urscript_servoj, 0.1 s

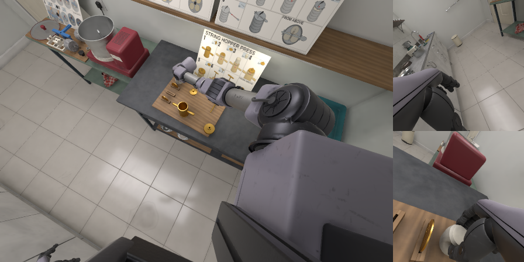R joints 28 30 35 24 -31 7, 518 -628 50, 0 0 -100, 87 -50 0, 26, tips 15 27 124, 22 67 125, 5 68 125, -11 40 63, -27 38 56. L joints 21 20 75 22 -60 -6, 592 425 151, 0 0 -100, -100 0 0, 96, tips 15 12 123, 26 -105 124, 5 -106 125, -16 -106 122, -40 -102 103. Torso joints 607. Base. Camera 178 -49 892, 11 -29 -95, -94 -34 0
servoj([0.4811, 0.5247, 0.6028, 0.4176, -0.5495, 0.1155]) # right
rq_move(186) # right
set_thumb([0.015, 0.027, 0.124]) # right
set_index([0.022, 0.067, 0.125]) # right
set_middle([0.005, 0.068, 0.125]) # right
set_ring([-0.011, 0.040, 0.063]) # right
set_little([-0.027, 0.038, 0.056]) # right
servoj([0.3695, 0.3491, 1.3147, 0.3878, -1.0552, -0.0998]) # left
rq_move(0) # left
set_thumb([0.015, 0.012, 0.123]) # left
set_index([0.026, -0.105, 0.124]) # left
set_middle([0.005, -0.106, 0.125]) # left
set_ring([-0.016, -0.106, 0.122]) # left
set_little([-0.040, -0.102, 0.103]) # left
set_torso([0.607])
set_base([0.000, 0.000, 0.0000])

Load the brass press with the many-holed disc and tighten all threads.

rq_move(197) # right
set_thumb([0.015, 0.028, 0.124]) # right
set_index([0.022, 0.065, 0.125]) # right
set_middle([0.005, 0.066, 0.125]) # right
set_ring([-0.011, 0.040, 0.061]) # right
set_little([-0.027, 0.038, 0.055]) # right
set_base([0.000, 0.000, 0.0002])
